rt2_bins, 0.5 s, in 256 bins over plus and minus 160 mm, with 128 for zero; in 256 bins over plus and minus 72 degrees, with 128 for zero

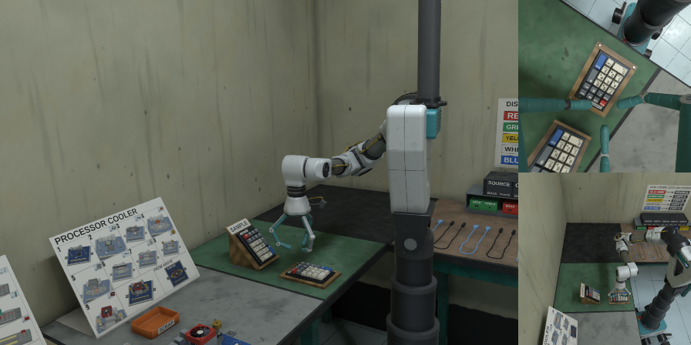R 369 -93 80, 0 0 -100, 17 99 0, 46, tips 0 -29 168, 25 15 167, -25 15 167. Base. Camera -156 1266 724, 42 -88 -24, -91 -42 -6

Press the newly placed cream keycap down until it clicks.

0 149 133 142 128 128 128 188 128 128 128 128 128 128 128 128 128 128 128 128
